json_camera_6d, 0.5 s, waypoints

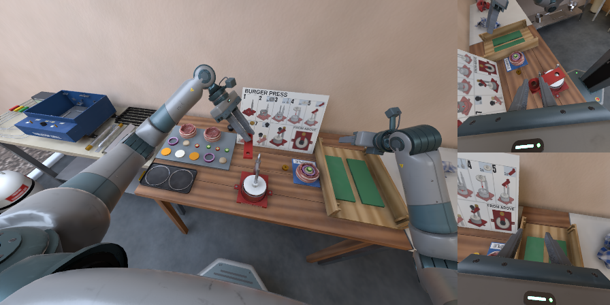R 512 -47 664, 14 -6 99, 98 15 -13, 60. L 79 -67 617, 62 71 34, -45 67 -58, 27. Base. Camera 666, 0 -65 -76
{"right": {"position": [0.512, -0.047, 0.664], "rotation": [0.144, -0.986, -0.084, 0.979, 0.154, -0.132], "gripper": 0.060}, "left": {"position": [0.079, -0.067, 0.617], "rotation": [0.642, -0.204, -0.739, -0.455, 0.675, -0.582], "gripper": 0.027}, "base": [0.000, 0.000, 0.000]}

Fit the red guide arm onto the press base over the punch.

{"right": {"position": [0.513, -0.047, 0.664], "rotation": [0.144, -0.986, -0.085, 0.979, 0.154, -0.132], "gripper": 0.060}, "left": {"position": [0.119, -0.029, 0.595], "rotation": [0.616, -0.165, -0.770, -0.523, 0.645, -0.557], "gripper": 0.000}, "base": [0.000, 0.000, 0.000]}
